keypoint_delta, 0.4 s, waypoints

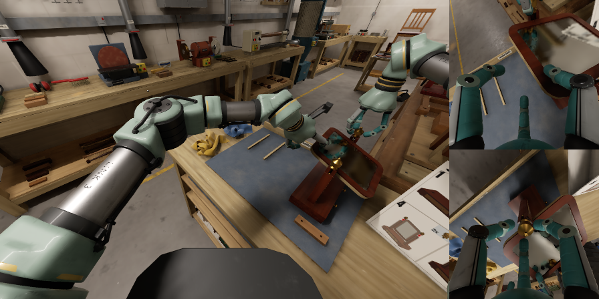R 484 325 474, 1 100 0, -36 0 -93, 37, tips 0 -27 147, 23 13 147, -23 13 147. L 298 340 442, 67 65 35, 56 -15 -81, 74, tips 0 45 147, 39 -22 147, -39 -22 147. Base. Head 0 41. Camera 600, 0 66 75, 100 0 0

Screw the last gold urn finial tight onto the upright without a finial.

R500500499445501499556500505t500500500i500500500m500500500 L500500500498501504503500497t500499499i500500500m500499500 B500500500
